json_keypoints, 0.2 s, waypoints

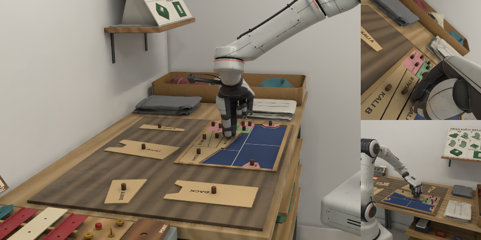R 556 75 41, 1 -4 -100, 50 -87 4, 2, tips 21 55 177, 34 79 178, 8 78 178, -14 58 88, -30 57 79. Base. Camera -323 1276 503, 65 -71 -27, -75 -66 -3
{"arm": {"points": [555.5, 79.2, 160.5, 551.0, 84.1, 40.2, 562.0, 64.9, 41.0], "thumb": [21.4, 55.4, 176.8], "index": [33.5, 79.4, 178.2], "middle": [8.5, 78.4, 177.5], "ring": [-14.4, 58.0, 87.8], "little": [-30.4, 56.8, 79.3]}, "base": [0.0, 0.0, 0.000]}

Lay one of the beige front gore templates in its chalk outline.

{"arm": {"points": [556.5, 78.9, 158.8, 552.6, 83.0, 38.6, 562.5, 65.6, 39.3], "thumb": [21.6, 58.2, 175.5], "index": [33.8, 78.4, 177.3], "middle": [8.5, 77.5, 177.1], "ring": [-13.7, 58.4, 88.5], "little": [-29.9, 56.8, 79.1]}, "base": [-0.1, -0.2, 0.000]}
